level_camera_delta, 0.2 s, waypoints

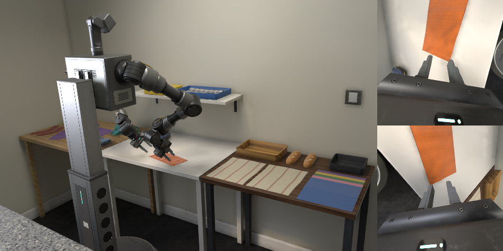R -154 780 1957, 43 79 44, 58 -62 53, 31. L -314 780 2131, 55 78 31, -58 62 -53, 38. Base. Camera 1645, -2 29 96, 100 6 0

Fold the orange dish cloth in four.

R501489510498495502515 L499490497497495501508 B500500500
